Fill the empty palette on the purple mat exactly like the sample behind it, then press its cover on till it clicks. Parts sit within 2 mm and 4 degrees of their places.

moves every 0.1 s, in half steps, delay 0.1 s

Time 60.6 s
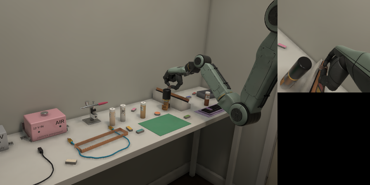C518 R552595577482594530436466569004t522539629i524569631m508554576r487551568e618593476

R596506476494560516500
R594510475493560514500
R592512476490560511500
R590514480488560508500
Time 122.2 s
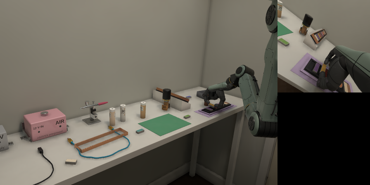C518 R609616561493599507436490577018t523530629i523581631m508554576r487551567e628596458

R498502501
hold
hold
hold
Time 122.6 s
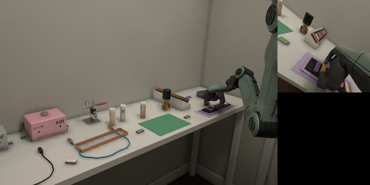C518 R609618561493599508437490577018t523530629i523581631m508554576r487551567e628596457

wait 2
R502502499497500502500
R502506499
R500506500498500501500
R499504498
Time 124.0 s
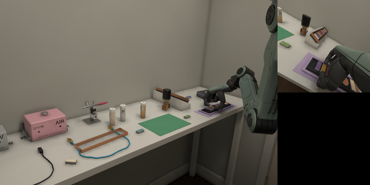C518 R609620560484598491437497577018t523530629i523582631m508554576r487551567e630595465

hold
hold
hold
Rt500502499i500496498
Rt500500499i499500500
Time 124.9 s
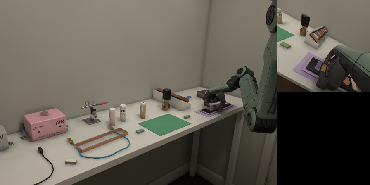C518 R609620560484598489437498577020t523529629i523582631m508555575r487551567e630595466

Rt499494500i499506500m500499507r500498506
Rt499496499i499505499r500499506
Rt499498500m500500507r500499507
Rm500500506r500499506
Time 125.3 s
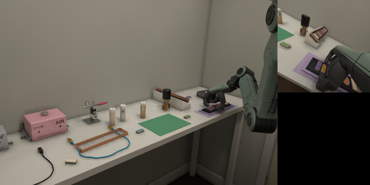C518 R609620560484598489437498577027t522524629i522588631m508553581r487550572e630595466

Rm500499506r500499505
Rm500499504r500499503
hold
Rm500500501r500500501
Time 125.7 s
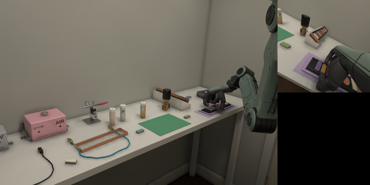C518 R609620560484598489437498577027t522524629i522589630m508552589r487548579e630595466

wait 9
Rt500504500i500497500
Rt500505500i500495500
hold
Rt500503500i500495500
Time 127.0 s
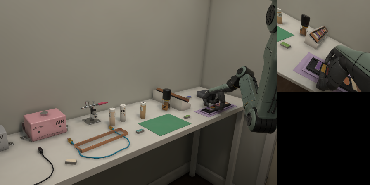C518 R609620560484598489437498577022t522528629i522585630m508552589r487549580e630595466

Ri500495500
Rt500502500i500495500
Rt500498500i500499500
Rt501501499i501498499m500500499r500500499
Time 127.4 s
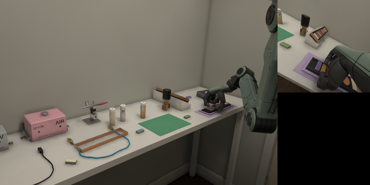C518 R609620560484598489437498577018t522529629i523581631m508552589r487549580e630595466

Rt501503498i501496498m500500496r500500496
Rt501505498i501495498
R498500501m500500496r500500496
R494500506t500506499i501493498m500500496r500500497
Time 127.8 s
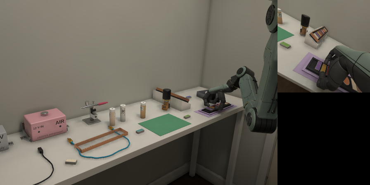C518 R609620560484598489437498577018t523530629i523581631m508553586r487549576e630595466

R493500507m500500496r500500497
Rm500500496r500500497
R497502502m500500496r500501497
hold
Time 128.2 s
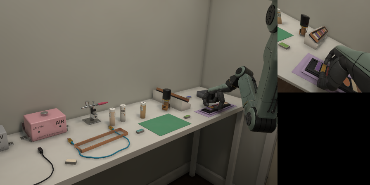C518 R608620561484598489437498577018t522530629i523581631m508553581r487549572e630595467

R500502500t501506497m500500497r500501497
R502504499
Rm500501498r500501497
hold
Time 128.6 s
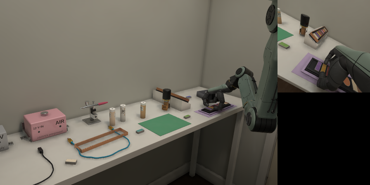C518 R608621561483598489437498577018t522530629i523581631m508553577r487550569e630595467

hold
Rt500503499i500496499
Rt500499500i500499500m500499501r500499501
Ri500501500
Rt500499500r500500501
Rt500499500i500502500
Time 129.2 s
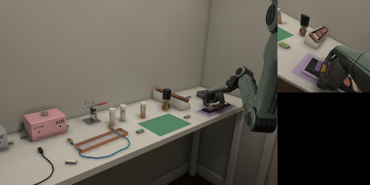C518 R608621561483598489437498577019t522529629i523581631m508553577r487550568e630595467

Rt500498500i500502500
Rt500495500i499506500
Ri499506500m500500506r500499505
Rm500500507r500498507
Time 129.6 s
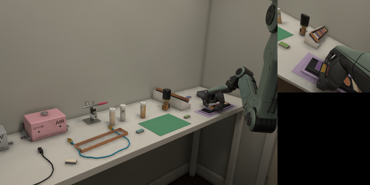C518 R608621561484598489437498577023t522526629i523584631m508553577r487550569e630595467

Rm500500507r500498508
Rt500500499m500500506r500499506
Rm500500505r500500504
hold
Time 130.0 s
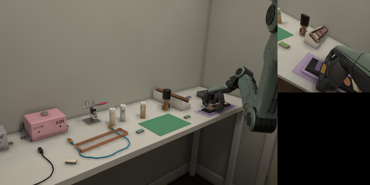C518 R608621561484598489437498577028t522524629i522589631m508552586r487548577e630595467

Rm500500502
Rr500500501
R499494498
R499482498
R500468500
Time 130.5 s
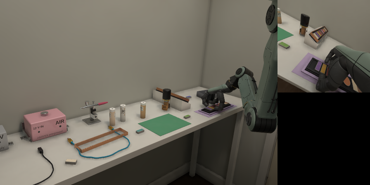C518 R608620561484598489437498577028t522524628i522589631m508552589r487548580e630595467

R499456498
R477446484506496501500
R441442460516490502500
R413446440523488502500
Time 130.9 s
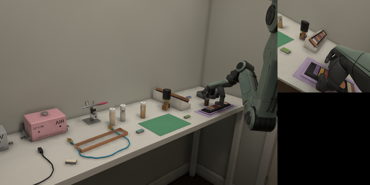C518 R606611560483598491436496577028t522524628i522589631m508552589r487548580e630595468

R399452429524486504500
R398462428520484506500
R403470434519484507500
R408474438516484506500
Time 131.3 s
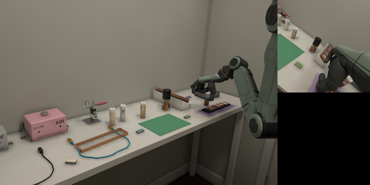C518 R585600546482598506428483568028t522524628i522589631m508552589r487548580e628596454

R411476441512484504500
R414480441509486503500
R417484442508486505500
R419488441506486506500
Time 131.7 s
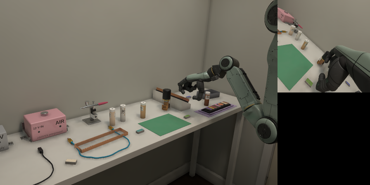C518 R565595533479597514422475557028t522524628i522589631m508552589r487548580e632595447

R419490441504486507500
R418496436504486507500
R419500434502486506500
R418504429500486504500
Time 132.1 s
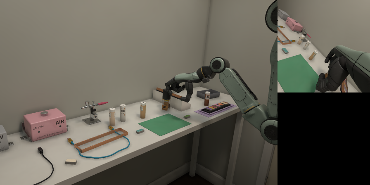C518 R547592520474595516417470548028t522524628i522589631m508552589r487548580e636595447

R416508426499486506500
R415512424497486507500
R414516420497486507500
R411518415496486505500
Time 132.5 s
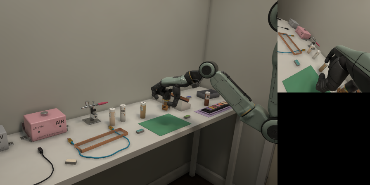C518 R529593503470594513414467539028t522524628i522589631m508552589r487548580e636595451

R407520412495486503500
R403522410493486500500
R403524410490486499500
R405524412489486498500
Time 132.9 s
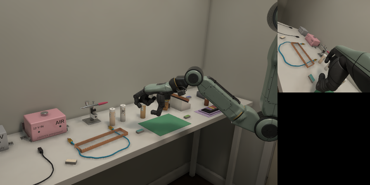C518 R508598484468594507411467531028t522524628i522589631m508552589r487548580e628596456

R403526413488486496500
R401526414486486493500
R400526415485486491500
R401526417483486489500
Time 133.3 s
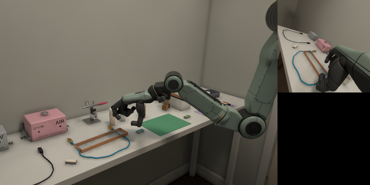C518 R487603464472596496407474525028t522524628i522589631m508552589r487548580e610594457

R401526417482486488500
R400526419482486488500
R407524427482488488500
R417522435482490488500
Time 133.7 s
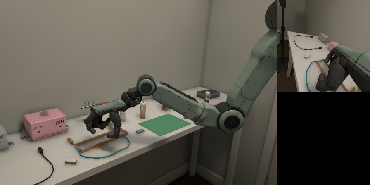C518 R466609444483597481402486517028t522524628i522589631m508552589r487548580e587587455

R428520444485492491500
R439516454486492493500
R454512466490494495500
R469508477493498497500
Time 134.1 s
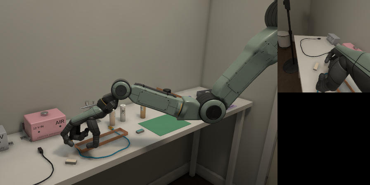C518 R450613431493595469401496511028t522524628i522589631m508552589r487548580e569577453

R485506488
R496502498498500501500
hold
hold
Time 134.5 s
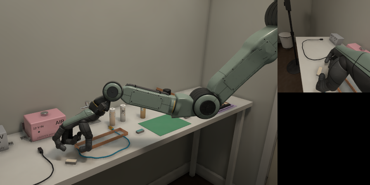C518 R446615427495594466400498510028t522524628i522589631m508552589r487548580e564573453

hold
R496516493500498500500
R492532488500496500500
R494534487500496500500
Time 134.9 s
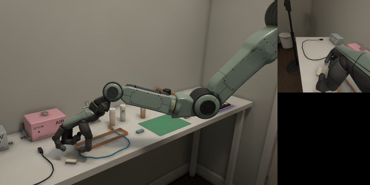C518 R445616427495594466400498509028t522524628i522589631m508552589r487548580e564573453

R498526489
R500518493
R500512496
hold
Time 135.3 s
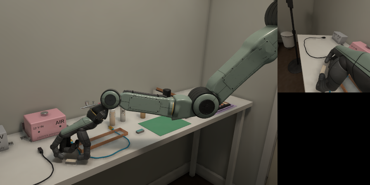C518 R444622425496594466400498507028t522524628i522589631m508552589r487548580e563572452

R500502500
hold
hold
hold
Rt500503500i500496499
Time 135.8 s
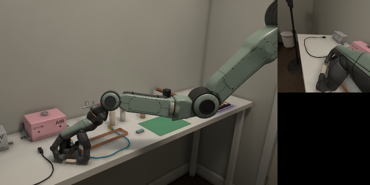C518 R444623424496594466400498507028t522524628i522589631m508552589r487548580e563572452

Rt500505500i500494499
hold
Rt500504500i500495500
Ri500495500
Rt500502500
